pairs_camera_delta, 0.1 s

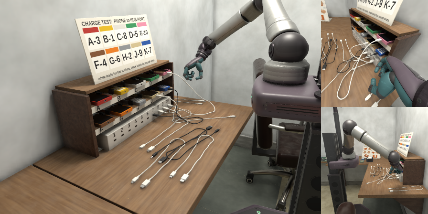R 174 -135 1245, 10 99 -10, -99 9 -11, 9, tips 18 30 106, 18 64 108, 7 43 74, -10 41 66, -21 39 60. Base. Camera 479, -5 -93 -37

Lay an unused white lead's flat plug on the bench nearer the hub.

position x=+9 y=+17 z=+16 rotation rx=-1.2 ry=-20.9 rz=-8.3 grip=-1 thumb thumb_x=+0 thumb_y=+0 thumb_z=+1 middle middle_x=+0 middle_y=+0 middle_z=-1 ring ring_x=+0 ring_y=+0 ring_z=+0 little little_x=+0 little_y=+0 little_z=-1 | base forward=+0 left=+0 turn_left=+0.0
